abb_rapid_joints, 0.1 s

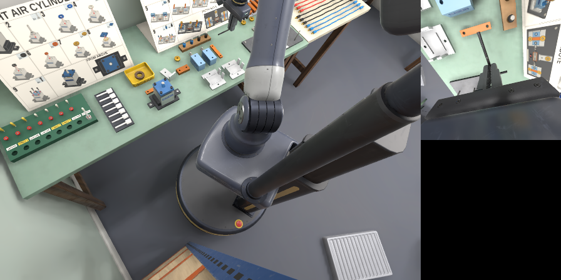R joints 56 47 73 1 59 -126, 357 -430 892, 1 0 -100, 94 -34 1, 5. Torso joints 490. Base. Camera 75 399 1608, 10 -40 -91, -85 -51 13
MoveAbsJ [55.6,47.5,73.4,0.5,58.8,-125.8], vmax, fine, tool0;
g_MoveTo 5.3;
Set_torso [490.5];
Set_base [0.0,0.0,0.0];

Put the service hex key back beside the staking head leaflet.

MoveAbsJ [57.6,53.9,66.4,0.4,59.3,-128.2], vmax, fine, tool0;
g_MoveTo 5.9;
